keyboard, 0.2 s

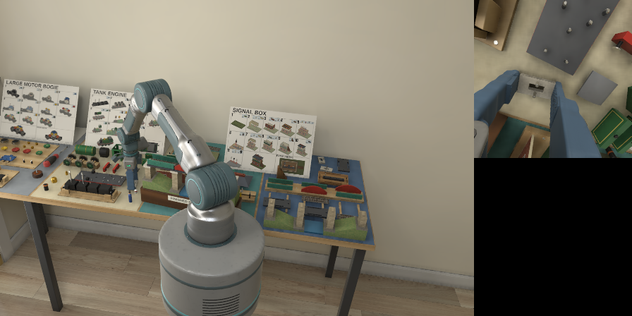R -419 1090 1579, 0 100 8, -3 -8 100, 57. Base. Camera 1102, 3 52 86, 100 -5 0

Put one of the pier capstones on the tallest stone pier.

> r3 x10
